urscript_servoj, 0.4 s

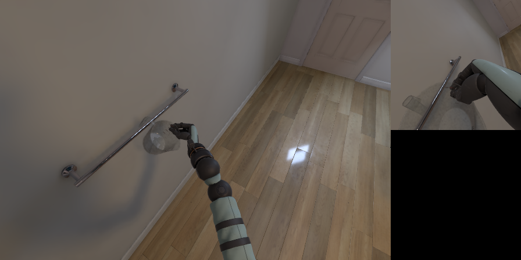R joints 44 24 79 -14 -20 88, 597 -431 1081, 98 11 -16, 11 -99 0, 0, tips 14 41 124, 21 53 126, 5 53 125, -11 50 122, -28 49 109. Torso joints 424. Base. Head -56 48. Camera 244 -65 1628, 37 -56 -74, -83 -56 0
servoj([0.7696, 0.4218, 1.3849, -0.2410, -0.3577, 1.5293])
rq_move(255)
set_thumb([0.014, 0.041, 0.124])
set_index([0.021, 0.053, 0.126])
set_middle([0.005, 0.053, 0.125])
set_ring([-0.011, 0.050, 0.122])
set_little([-0.028, 0.049, 0.109])
set_torso([0.424])
set_base([0.000, 0.000, 0.0000])
set_head([-0.9818, 0.8385])

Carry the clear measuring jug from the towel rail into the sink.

servoj([0.8564, 0.3860, 1.6599, -0.3871, -0.6289, 1.6156])
set_thumb([0.018, 0.067, 0.111])
set_index([0.020, 0.037, 0.119])
set_middle([0.005, 0.047, 0.122])
set_ring([-0.011, 0.044, 0.119])
set_little([-0.029, 0.049, 0.109])
